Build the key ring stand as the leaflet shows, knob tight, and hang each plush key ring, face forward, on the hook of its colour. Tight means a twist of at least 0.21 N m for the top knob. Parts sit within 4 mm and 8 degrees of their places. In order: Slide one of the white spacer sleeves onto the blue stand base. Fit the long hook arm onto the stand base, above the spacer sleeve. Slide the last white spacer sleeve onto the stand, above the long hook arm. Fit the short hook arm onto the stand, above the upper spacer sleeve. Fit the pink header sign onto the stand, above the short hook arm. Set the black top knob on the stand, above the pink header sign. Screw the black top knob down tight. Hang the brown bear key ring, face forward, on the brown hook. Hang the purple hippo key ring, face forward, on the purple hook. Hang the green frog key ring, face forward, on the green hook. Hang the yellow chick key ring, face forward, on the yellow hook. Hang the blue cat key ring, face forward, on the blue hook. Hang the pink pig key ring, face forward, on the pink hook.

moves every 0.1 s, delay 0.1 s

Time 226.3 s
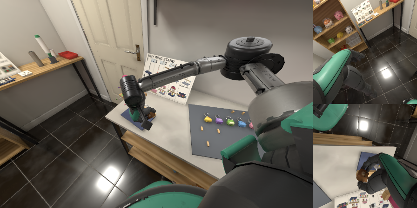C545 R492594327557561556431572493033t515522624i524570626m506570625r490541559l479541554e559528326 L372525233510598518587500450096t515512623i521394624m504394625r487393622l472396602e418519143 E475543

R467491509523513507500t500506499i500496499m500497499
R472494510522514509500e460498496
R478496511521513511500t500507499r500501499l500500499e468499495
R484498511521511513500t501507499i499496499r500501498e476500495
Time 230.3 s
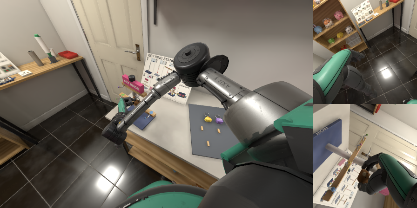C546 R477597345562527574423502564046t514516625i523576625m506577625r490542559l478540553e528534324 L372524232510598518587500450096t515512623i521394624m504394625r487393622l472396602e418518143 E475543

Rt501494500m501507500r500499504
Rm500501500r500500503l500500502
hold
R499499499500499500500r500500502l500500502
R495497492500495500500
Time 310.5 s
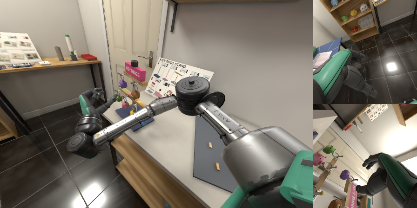C534 R455557345537474589408501538058t515510624i523583625m506583625r490540566l478539559e532535320 L383524200508598518591500458096t515512623i521394624m504394625r487393622l472396602e441524122 E469523

R501500499
R504500491500497500500
R507500482500494500500
R510499473500491500500e510493502
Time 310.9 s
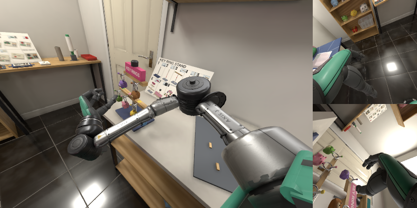C534 R456557342534475591406501535058t515510624i523583625m506583625r490540566l478539559e533535320 L383524200508598518591500458096t515512623i521394624m504394625r487393622l472396602e441523122 E469523

R511499467500489500500e510492502
R511499467500489500500e510494502
R510500470500490500500e508497502
R508499478500492500500e506497501
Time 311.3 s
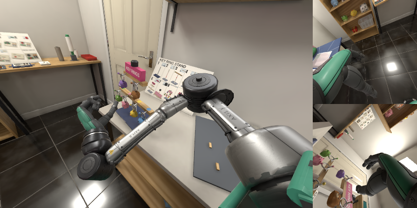C534 R461557328517475595402501518058t515510624i523583625m506583625r490540566l478539559e539532321 L383524200508598518591500458096t515512623i521394624m504394625r487393622l472396602e441523122 E469523

R506500485500495500500
R503500492
hold
R500500500
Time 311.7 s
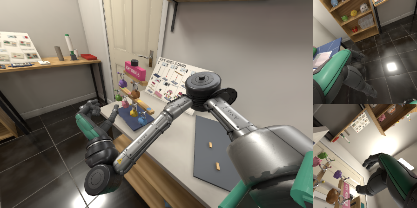C534 R462557324513475596401501513058t515510624i523583625m506583625r490540566l478539559e539532321 L383524200508598518591500458096t515512623i521394624m504394625r487393622l472396602e441523122 E469523

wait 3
R500499500
R499499499
hold
hold
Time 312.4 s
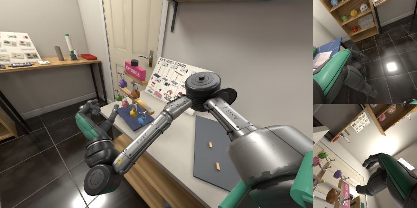C534 R462557323513475596401501514058t515510624i523583625m506583625r490540566l478539559e539532321 L383524200508598518591500458096t515512623i521394624m504394625r487393622l472396602e441523122 E469523

hold
hold
hold
hold
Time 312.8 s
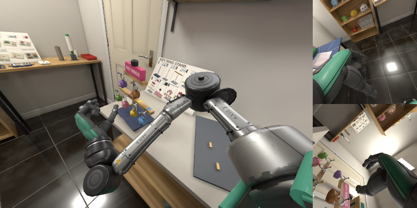C534 R462557323513475596401501514058t515510624i523583625m506583625r490540566l478539559e539532321 L383524200508598518591500458096t515512623i521394624m504394625r487393622l472396602e441523122 E469523

hold
hold
hold
hold
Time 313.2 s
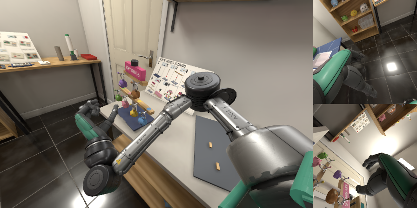C534 R462557323513475596401501514058t515510624i523583625m506583625r490540566l478539559e539532321 L383524200508598518591500458096t515512623i521394624m504394625r487393622l472396602e441523122 E469523

done
